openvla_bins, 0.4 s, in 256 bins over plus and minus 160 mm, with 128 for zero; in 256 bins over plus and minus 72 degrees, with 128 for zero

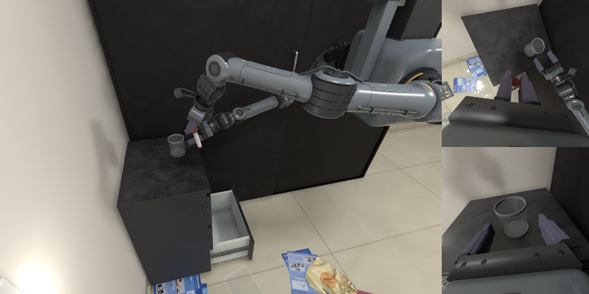R -170 -54 1172, -91 41 -4, -28 -56 78, 94. L -110 -82 844, -39 49 78, 32 -72 61, 19. Base. Camera 733, 0 -81 -59

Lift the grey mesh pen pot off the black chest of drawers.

106 141 124 128 128 128 254 128 128 128 128 128 128 0 128 128 128
